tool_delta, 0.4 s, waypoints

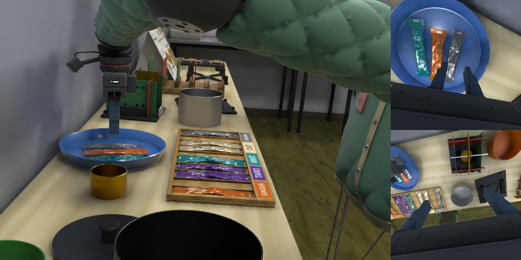R -86 19 1205, 0 100 0, -4 0 100, 110. L -159 274 948, 0 100 0, -16 0 99, 34. Camera 328, 2 28 96, 100 -6 0

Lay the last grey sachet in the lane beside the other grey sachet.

R500500500500500500500 L502500532500500500500
